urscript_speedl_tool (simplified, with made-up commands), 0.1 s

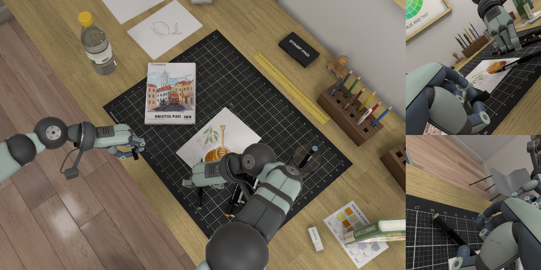R 2 908 237, -9 100 -1, -100 -9 2, 21, tips 13 16 91, 14 62 91, 5 37 63, -8 34 56. L -159 880 313, 45 88 -15, -86 38 -35, 2, tips 15 -28 90, 16 -47 91, 5 -38 53, -9 -36 47. Camera 945, 0 93 38, 100 0 0

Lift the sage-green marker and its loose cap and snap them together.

right: speedl(in_tool([0.000, 0.000, 0.000, 0.00, 0.00, 0.00]), a=5)
right: rq_move(188)
right: set_thumb([0.000, 0.000, 0.000])
right: set_index([0.000, 0.000, 0.000])
right: set_middle([0.000, 0.000, 0.000])
right: set_ring([0.000, 0.000, 0.000])
left: speedl(in_tool([0.000, 0.000, 0.000, 0.00, 0.00, 0.00]), a=5)
left: rq_move(255)
left: set_thumb([0.000, 0.000, 0.000])
left: set_index([0.000, 0.000, 0.000])
left: set_middle([0.000, 0.000, 0.000])
left: set_ring([0.000, 0.000, 0.000])
